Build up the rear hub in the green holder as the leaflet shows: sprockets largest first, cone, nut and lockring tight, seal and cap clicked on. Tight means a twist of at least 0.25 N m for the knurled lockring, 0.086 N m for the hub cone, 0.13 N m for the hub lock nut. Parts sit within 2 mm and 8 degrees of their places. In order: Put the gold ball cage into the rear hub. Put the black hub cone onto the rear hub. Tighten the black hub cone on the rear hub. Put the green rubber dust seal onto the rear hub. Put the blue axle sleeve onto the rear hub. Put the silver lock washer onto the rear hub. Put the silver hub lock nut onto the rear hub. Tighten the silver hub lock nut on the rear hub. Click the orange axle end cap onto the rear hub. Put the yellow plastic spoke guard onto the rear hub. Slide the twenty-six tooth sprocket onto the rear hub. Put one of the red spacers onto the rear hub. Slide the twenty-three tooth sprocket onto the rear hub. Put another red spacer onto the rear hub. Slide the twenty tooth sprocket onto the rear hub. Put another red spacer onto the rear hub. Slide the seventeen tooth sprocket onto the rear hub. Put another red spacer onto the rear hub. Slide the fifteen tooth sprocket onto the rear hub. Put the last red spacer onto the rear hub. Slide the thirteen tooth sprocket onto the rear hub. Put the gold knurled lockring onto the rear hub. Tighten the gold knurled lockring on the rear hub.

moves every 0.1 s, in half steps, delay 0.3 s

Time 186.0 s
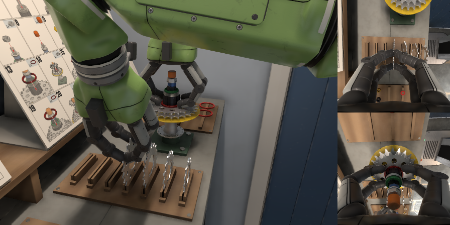C524 R503555380500600500597500475033t518475630i518524630m482525630r482475630e581498383 L486557342509591539597501476000t518506646i518494646m482494646r482506646e556501298

R504424509 L508412517
R509422523 L508408521
R514434546e501458514 L508428517503496493500e491476508
R519448570e500474512 L505454513505490487500e480474504
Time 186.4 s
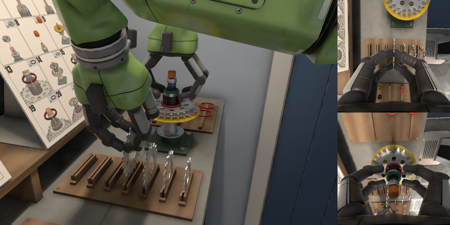C524 R503548380499600500597501475035t518474630i518525630m482525631r482474631e581494383 L487549343509591540597501476000t518506646i518494646m482494646r482506646e556497298

R522464587 L500472510511480475500
R523476591 L500478508515470464500
R523486581502498498500 L504478507518464459500
R519492561 L506476507520462457500
